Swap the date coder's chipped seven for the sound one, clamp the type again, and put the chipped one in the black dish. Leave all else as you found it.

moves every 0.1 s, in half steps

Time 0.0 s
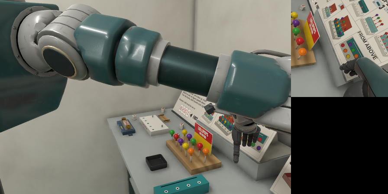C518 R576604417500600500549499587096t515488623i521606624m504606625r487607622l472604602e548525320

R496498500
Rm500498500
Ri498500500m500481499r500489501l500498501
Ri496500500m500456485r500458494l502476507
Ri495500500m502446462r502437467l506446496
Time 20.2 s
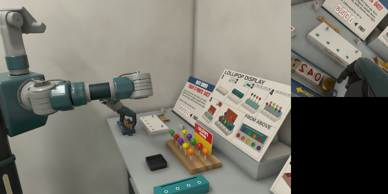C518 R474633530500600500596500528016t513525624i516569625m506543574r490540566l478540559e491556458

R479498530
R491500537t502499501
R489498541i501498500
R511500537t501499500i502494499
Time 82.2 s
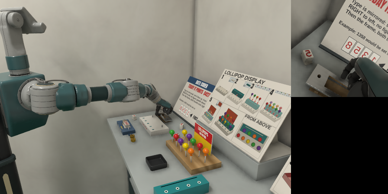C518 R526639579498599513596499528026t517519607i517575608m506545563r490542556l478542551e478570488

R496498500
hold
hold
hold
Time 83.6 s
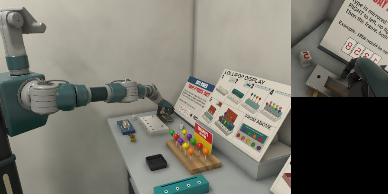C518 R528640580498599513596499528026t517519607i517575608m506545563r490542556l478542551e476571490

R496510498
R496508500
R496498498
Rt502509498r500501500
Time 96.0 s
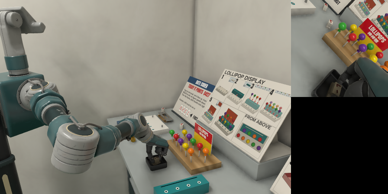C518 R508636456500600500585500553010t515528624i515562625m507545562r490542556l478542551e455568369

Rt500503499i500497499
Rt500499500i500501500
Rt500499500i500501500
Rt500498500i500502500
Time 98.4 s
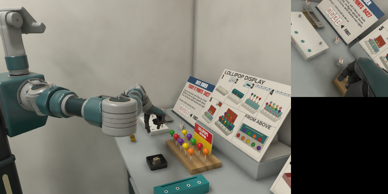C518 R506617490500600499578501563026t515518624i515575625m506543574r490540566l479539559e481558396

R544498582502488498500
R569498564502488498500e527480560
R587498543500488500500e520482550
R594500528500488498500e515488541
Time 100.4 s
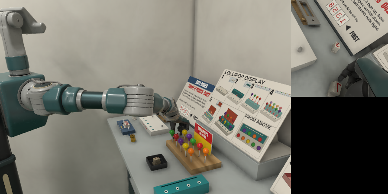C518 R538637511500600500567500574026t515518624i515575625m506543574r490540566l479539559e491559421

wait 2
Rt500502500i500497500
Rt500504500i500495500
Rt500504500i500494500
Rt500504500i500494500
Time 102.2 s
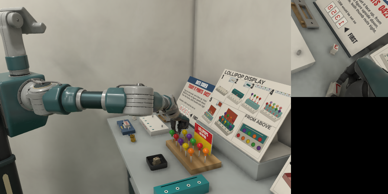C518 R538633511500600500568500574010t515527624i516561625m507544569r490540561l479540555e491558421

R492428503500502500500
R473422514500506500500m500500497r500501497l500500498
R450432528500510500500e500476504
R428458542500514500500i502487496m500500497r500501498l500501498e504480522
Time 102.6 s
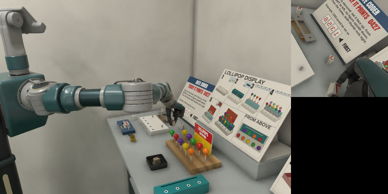C518 R533620514500600500571500571010t515528624i516561625m507544566r490541558l479540553e490554419

R416484549500518500500e507484537
R411498553498518500500m500500497r500501498
R411498553500518500500
R409500553500520500500m500501498r499501499l500501499
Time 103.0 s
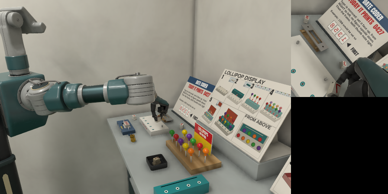C518 R512618526500600500581500559010t515528624i516562625m507544563r490542556l478541552e492551428

R409498553500520500500
R409498553500518500500
R409500553500518500500e497488588
R412500551500518500500
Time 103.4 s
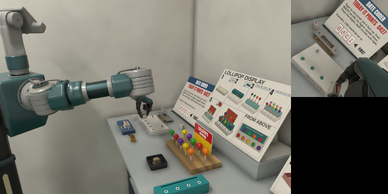C518 R493618538500600500588500547011t515528624i516562625m507545562r490542556l478542551e493549445

R412498551500518500500
R410498551500520500500
R411500553500520500500
R416510551500518500500t502513497r500501500
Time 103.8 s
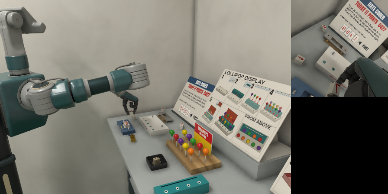C518 R475618549500600501594500534011t515528624i516562625m507545562r490542556l478542551e489549466

R424522544500514500500
R450534528500510500500
R477538510
R494524502
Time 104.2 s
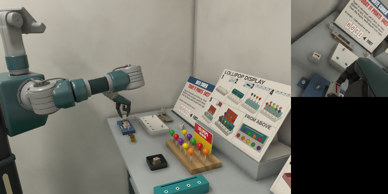C518 R466626554500600500596500528011t516528624i516562625m507545562r490543556l478542551e484553479

hold
R496500500
R496500500
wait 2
R498500498500500498500
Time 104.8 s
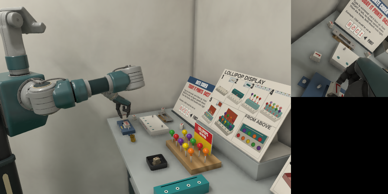C518 R466626554500600501596500528011t516528624i516562625m507545562r490543556l478542551e484553479

R500502498501500492500
R498504496503500488500
R498504496503500488500
R498506496503500490500
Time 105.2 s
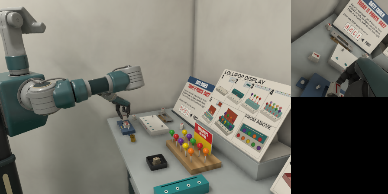C518 R467627554507600502596493528011t516528624i516562625m507545562r490543556l478542551e483554481

R498510498
R498512500
R498510500
R498510500
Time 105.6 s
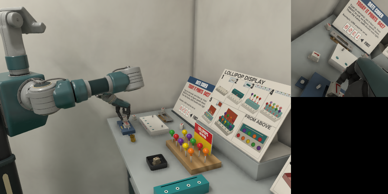C518 R467629554509600503595491528011t516528624i516562625m507545562r490543556l478542551e483555481

R498510500
R498510500
R496510500
R496512500
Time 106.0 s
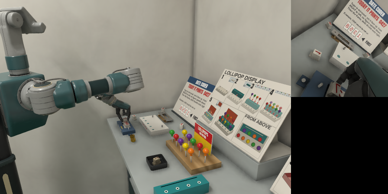C518 R467631554509600503595491528011t516528624i516562625m507545562r490543556l478542551e483556482

R496508500
hold
R496500500
R494500498500500502500
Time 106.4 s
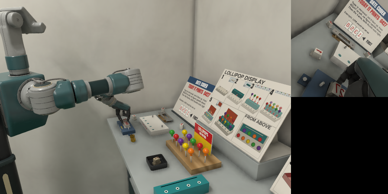C518 R467633554509600503595491528011t516528624i516562625m507545562r490543556l478542551e482557482

R496502498498500506500
R500502500495500510500
R500504502497500512500
R500502500497500508500
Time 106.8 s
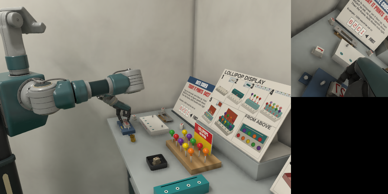C518 R467633554503600501596497528010t516528624i516562625m507545562r490543556l478542551e483557481

R500502500498500506500
R500502500500500504500
R500504500
R498504500500500502500
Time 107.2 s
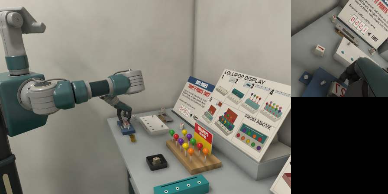C518 R467634554499600500596501528011t516528624i516562625m507545562r490543556l478542551e484558480

R498504500
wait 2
Rt502509498i501491498
Rt500503499i500497499
Rt500499500i500501500
Rt500499500i500501500
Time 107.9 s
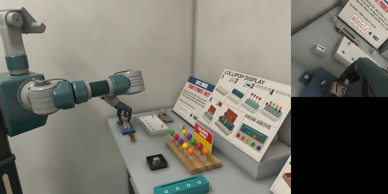C518 R467635554499600500596501528013t516526624i516563626m507545562r490543556l478542551e484558480

Rt500498500i500502500
Rt500498500i500503500
Rt500494500i500508500m500500502r500499502l500499501
Rt500492500i500514500m500499506l500499504
Rt499495500i499514500r500498506l500499503
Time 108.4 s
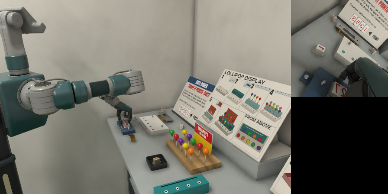C518 R467635554499600500596501528022t516520625i516570625m507544565r490542558l478541553e484558480

Ri499511499m500500506r500499504l501499505
Ri499505499m500500506
Ri500498500r500500502l500500503
R496494500i500495501m499500503r500500502l500500502
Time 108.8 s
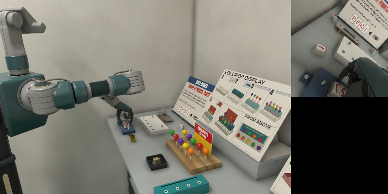C518 R467635554499600500596501528029t515518624i515580625m507544573r490541562l478540557e484558480

R498478500r500500502
R500458502m500500501r500500502
R508438505r500500502l501500501
R521432510
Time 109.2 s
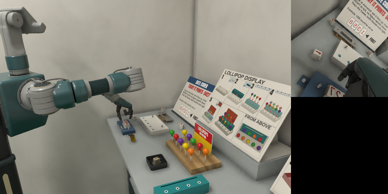C518 R468627554499600500596501529027t515518624i515576626m506544574r490541565l478540559e484554478

R550446522504502500500
R576470532506502500500
R589488537506502500500
R591496539506502500500
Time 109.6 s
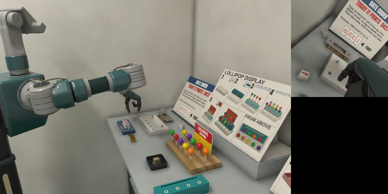C518 R480619559498600502596501528026t515518624i515576626m506544574r490541566l479540559e485551475

R591500539506500500500
R591500539506500500500
R591498539508502499500
R591498539508502499500
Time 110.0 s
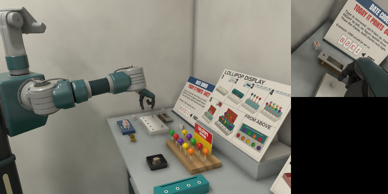C518 R503619569497600507596501527026t515518624i515576626m506544574r490541566l479540559e485554477

R591500541508502501500
R589504541
R581520537506500498500
R568534530506500498500
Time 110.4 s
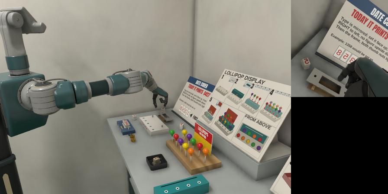C518 R523621578496599511597501526026t515518624i515576626m506544574r490541566l479540559e481559485

R539544517
R511542507
R498526502502500498500
hold
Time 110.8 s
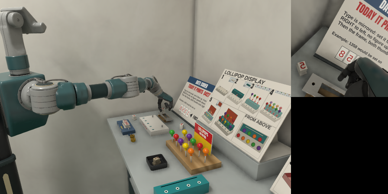C518 R528629580496599513597501526026t515518624i515576626m506544574r490541566l479540559e477565490

hold
hold
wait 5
Rt500496501i500505501
Rt500487501i499515501
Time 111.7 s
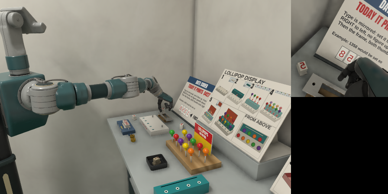C518 R528629580496599513597500526028t515517625i515577626m506544574r490541566l479540559e477566490

R496498498t500477500i500524499
Rt500475498i500523497
Ri501514497
hold
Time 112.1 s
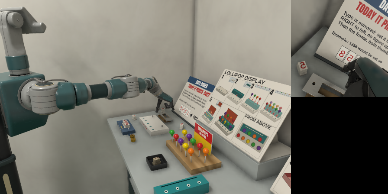C518 R528629580496599513597500526069t515490624i515605624m506544574r490541566l479540559e478566489

hold
hold
Rt501502501i500499500
R496502500t501510501i500494501
R494508500t500515501i500490501
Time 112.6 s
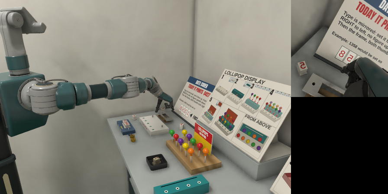C518 R528629580496599513597500526068t515489624i515600625m506544574r490541566l479540559e478566490

R494512498500502500500i500492499
R494512498
R496510498t500502497i500493490
R496510498t500506492i499492488
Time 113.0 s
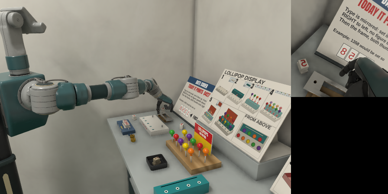C518 R528632580496599513597500525046t515504624i515587623m506544574r490541566l479540559e477567490

R496510498t500504493i500497492
R494510500502500498500t500502494i500497493
R494510500t500504491
R496510498t500503499i500498500
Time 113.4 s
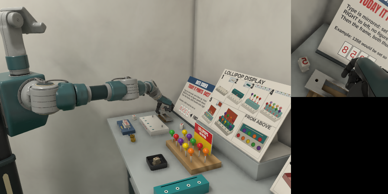C518 R528634580497599514597500525038t515509616i515581612m506544574r490541566l479540559e477568490

R498510498t500501497i500500499
R496512500t500501500i500498499
R496512500t500505498i501495498m500500498r500500499l500500499
R496512500t500501499i500500499m500499500r500499501l500499500
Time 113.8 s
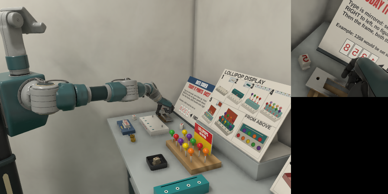C518 R528637580497599514597500525034t515513613i515579611m506544574r490541566l479540559e476570490

R496512498t500499497i500502500m500500501
R496512498r500500501
R496508498t500499498
R496502500i500501500
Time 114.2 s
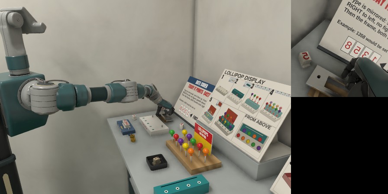C518 R528640580497599514597499525033t516513610i515580610m506544575r490540566l479539560e476571491

hold
hold
R496500498500502500500t500502497i500497497
Rt501504497i501495497
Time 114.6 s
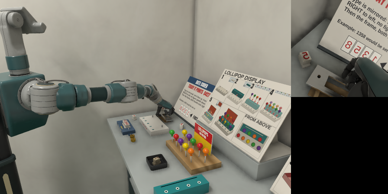C518 R528640580496599514597500524031t516515608i516578609m506544575r490540566l479539560e476572491

Rt501505498
Rt501505499
Rt501505500i500501500
Ri500501500
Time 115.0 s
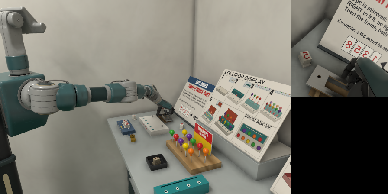C518 R528640580497599514597500524025t517520607i516576608m506544575r490540566l479539560e476572491

Rt499500500i500497500m500500499
Rt500502499i501492498m500500497r500500498l500501498
Rt500506498i502489497r500500497l501500497
Rt500509498m500500497r500500497l501501497
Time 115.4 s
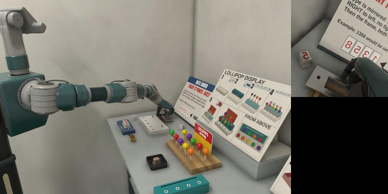C518 R528640580497599514597500524025t517519607i517575608m506544572r490540564l479539557e476572491

Rt500510497i501490497m500500497r500500497l501501497
Rm500500497r500500497
Rm500500497r500500497l500500498
Rm500500497r500500497l500500498
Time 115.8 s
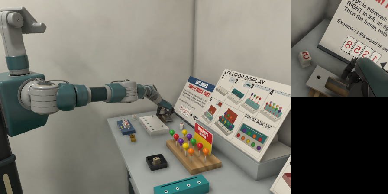C518 R528640580497599514597500524025t516519607i516575608m506544568r490540560l479540554e476572491

hold
Rm500500497r500501497l500501498
hold
Rm500500497l500501498
R496496498
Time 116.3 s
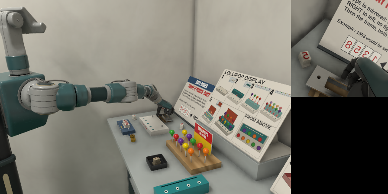C518 R528640580497599514597500524025t516519607i516575608m506544564r490541557l478541552e476572491

Rm500501498r500501499l500501499
hold
hold
R496490500r499501499
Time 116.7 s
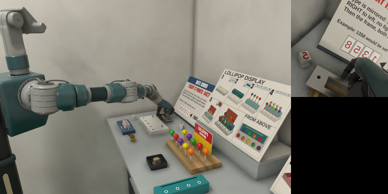C518 R528640580497599514597500524026t516519607i516575608m506545562r490542556l478542551e476572491

R496478500
R496458498
R494438498
R485418493
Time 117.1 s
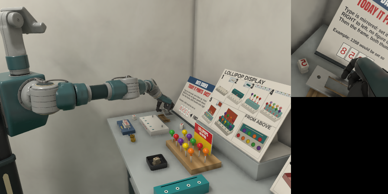C518 R527630580497599514597500524026t516519607i516575608m506545562r490542556l478542551e478567489

R469414483
R444438469500498500500
R419470459
R408490452498498500500e524474450
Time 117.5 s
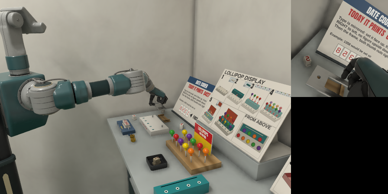C518 R517619574497599514597499525026t516519607i516575608m506545562r490543556l478542551e484557479

R406496452498498500500e517474459
R406500452
R406500452500496502500
R406500452
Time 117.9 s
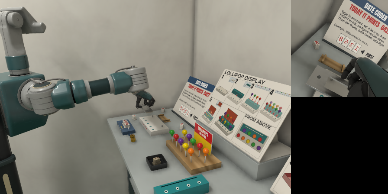C518 R495619563497599515596499527026t516519607i516575608m506545562r490543556l478542551e488553470

R406500452
R404502452498498502500
R408506452
R417524459498498500500
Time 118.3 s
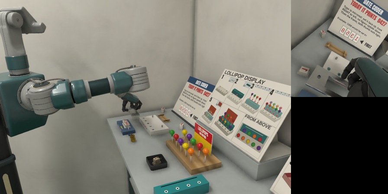C518 R475620553496599514596499528026t516519607i516575608m506545562r490543556l478542551e489552467

R430546466498498500500
R455554480
R481546492
R492526497
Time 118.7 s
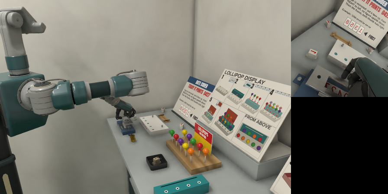C518 R468630549496599513596500529026t516519607i516575608m506545562r490543556l478542551e488557469

R496508498
hold
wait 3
R498500502
hold
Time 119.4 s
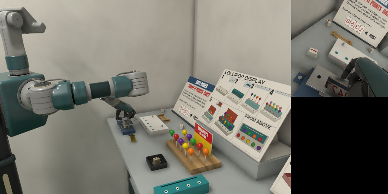C518 R468631549496599513596500529026t516519607i516575608m506545562r490543556l478542551e488557469

hold
R498498500
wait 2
R498500500
R498504500500500498500
R496508500498502496500
R496510500498502496500
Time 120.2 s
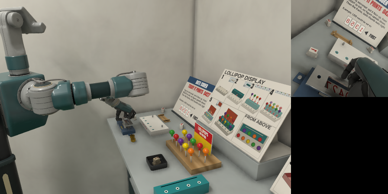C518 R468631549497599513596499528026t516519607i516575608m506545562r490543556l478542551e488558470

R496510500
R498508500
R498508500
R498510500
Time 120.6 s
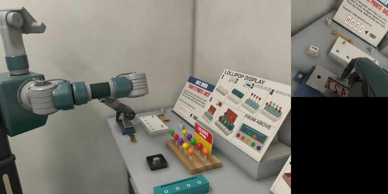C518 R468634549498599513596498528026t516519607i516575608m506545562r490543556l478542551e488559471

R496510500
R496508500
R498508500
R498508500
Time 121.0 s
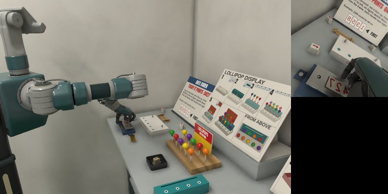C518 R468636549498599513596498528026t516519607i516575608m506545562r490543556l478542551e487561472

R498506500502500500500
R496506500
R496508498
R498508500
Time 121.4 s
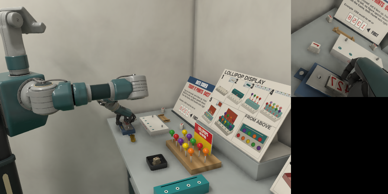C518 R468638549498599514596498528026t517519607i516575608m506545562r490543556l478542551e487562472

R498506500
hold
hold
R498498500
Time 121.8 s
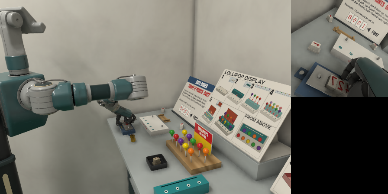C518 R468639549498599514596498528026t517520606i516575608m506545562r490543556l478542551e487562472

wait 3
R498500500t500506499i501494498
Rt500501500i500499500
Rt500499500i500501500
Rt499498500i500502500
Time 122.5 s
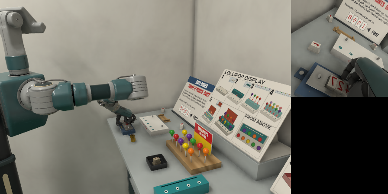C518 R468639550498599514596498528026t516519607i516575608m506545562r490543556l478542551e487562472

Rt499498501i500503500
Rt499494505i499506505m500499504r500500503l500498503
Rm500498507r500499503l500499503
Rm500499509r500498507l501498506
